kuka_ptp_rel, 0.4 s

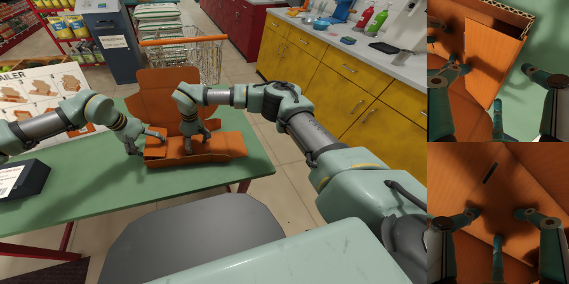R joints 81 15 -93 81 -129 101 123, 537 -45 17, 1 0 -100, -4 100 0, 66, tips 0 -44 146, 36 21 145, -33 19 145. L joints 83 40 -90 99 -118 76 170, 549 131 63, 19 -31 -93, -63 69 -36, 96, tips 0 54 146, 50 -33 145, -47 -27 146. Torso joints 318. Base. Camera 95 -18 548, 62 -16 -77, -25 -97 0

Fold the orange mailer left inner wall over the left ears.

R: PTP_REL {A1 1.27, A2 -0.54, A3 0.16, A4 -0.88, A5 0.83, A6 0.98, A7 -0.95}
R: GRIP(71.8)
L: PTP_REL {A1 -0.24, A2 0.30, A3 2.01, A4 0.43, A5 -0.94, A6 1.25, A7 -1.37}
L: GRIP(82.2)
L: SET_index({index_x -2.8, index_y 4.1, index_z -0.1})
